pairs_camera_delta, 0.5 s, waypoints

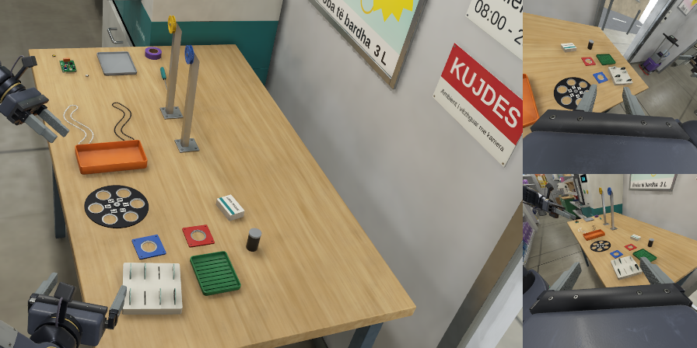R -299 195 1077, 6 -37 93, 98 19 1, 110. L -461 -92 1415, 74 67 6, -18 29 -94, 47. Camera 1109, 18 -77 -61

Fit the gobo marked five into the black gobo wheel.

R: position x=+0 y=+0 z=+0 rotation rx=+0.1 ry=+0.0 rz=+0.0 | L: position x=+130 y=+145 z=-36 rotation rx=+9.0 ry=-11.9 rz=+2.5
